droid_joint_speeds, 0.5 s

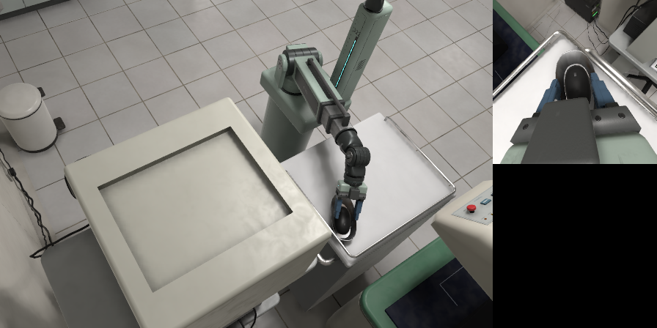R joints -70 104 49 49 -11 -65 17, 326 662 979, 38 53 -76, 81 -58 0, 60. Camera 1084 924 2341, -35 -38 -85, -84 54 10

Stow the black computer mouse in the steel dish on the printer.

[-0.16, 0.05, -0.019, -0.019, -0.51, -0.10, 1.10, 0.43]
